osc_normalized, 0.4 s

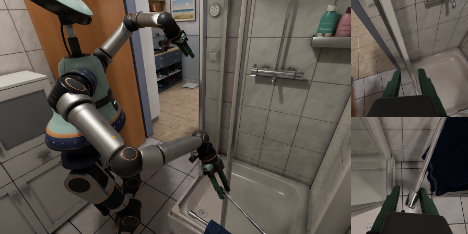R 538 -394 808, 30 -40 -87, -79 -61 1, 35. L 538 126 1229, 55 42 -72, 55 -83 -7, 31. Camera 303 -842 1408, 13 87 -48, 98 -18 -6

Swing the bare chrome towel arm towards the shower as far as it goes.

[0.002, 0.003, 0.001, 0.000, 0.000, 0.000, 0.16, 0.211, 0.218, 0.109, 0.122, -0.324, 0.239, 0.23]
